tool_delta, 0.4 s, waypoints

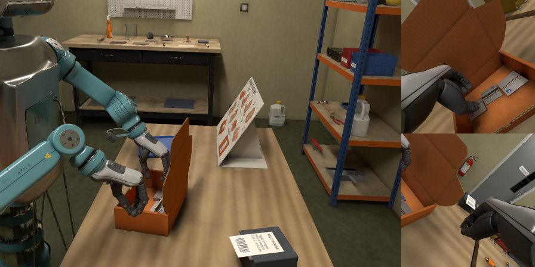R -142 495 729, 14 99 1, 99 -14 4, 0, tips 14 42 124, 22 52 125, 4 51 125. L -120 553 999, 1 100 -1, -98 1 18, 34, tips 15 -22 125, 21 -71 126, 4 -71 125. Base. Camera 657, 1 38 93, 100 -4 0

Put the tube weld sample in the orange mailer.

R501500500500500500500t500503499i500498499m500499500 L358514493500499491501t500500500i500500500m500499500 B500500500
